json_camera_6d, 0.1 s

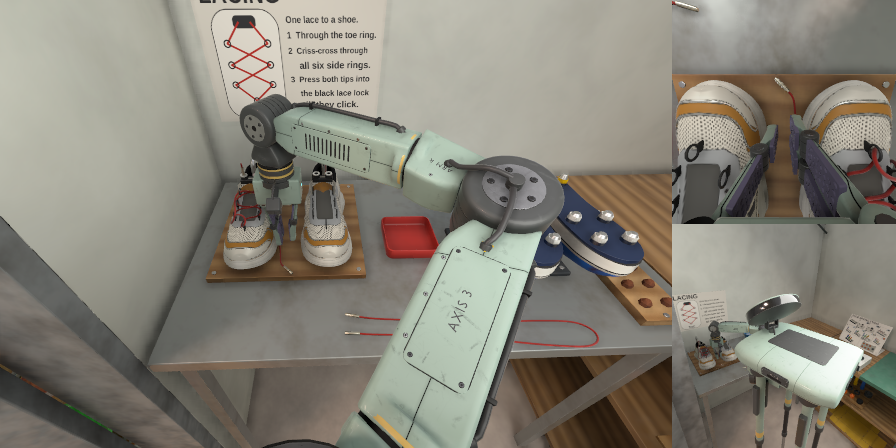R -108 18 645, 0 75 66, -100 2 -2, 14. Base. Head -17 41. Camera 516, 0 -75 -66
{"arm": {"position": [-0.108, 0.018, 0.645], "rotation": [0.032, 0.656, -0.754, -0.999, 0.022, -0.023], "gripper": 0.014}, "base": [0.000, 0.000, 0.000], "head": [-0.299, 0.722]}

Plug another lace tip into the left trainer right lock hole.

{"arm": {"position": [-0.108, 0.018, 0.645], "rotation": [0.030, 0.657, -0.753, -1.000, 0.023, -0.020], "gripper": 0.014}, "base": [0.000, 0.000, 0.000], "head": [-0.298, 0.721]}
